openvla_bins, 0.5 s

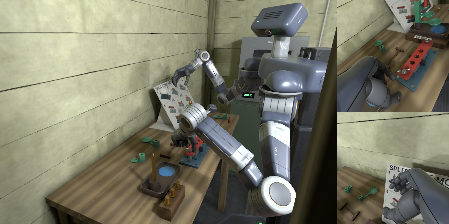R 71 -170 1247, -16 90 -40, -97 -7 22, 44, tips 15 17 124, 21 76 126, 4 77 126, -12 77 122, -27 79 109. L 89 144 853, 30 82 49, 54 29 -79, 17, tips 15 -25 124, 15 -69 125, 6 -44 74, -10 -40 66, -22 -39 59. Base. Camera 547, -1 -94 -34

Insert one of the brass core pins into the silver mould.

128 128 128 128 128 128 117 128 128 128 128 128 128 128 128 128 128 128 128 128 128 128 100 164 48 119 59 110 30 128 126 128 128 131 128 128 128 128 128 128 129 128 128 129 128 128 128
